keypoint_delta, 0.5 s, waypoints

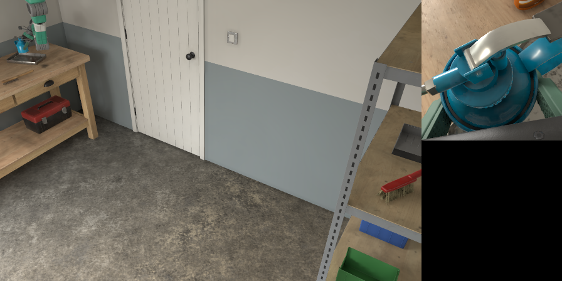R -1576 1251 3138, -50 74 -44, -66 0 75, 79. Base. Camera 1607, 0 57 82, 100 -1 0

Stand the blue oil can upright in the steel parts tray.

R461567568484500509503499499 B500500500
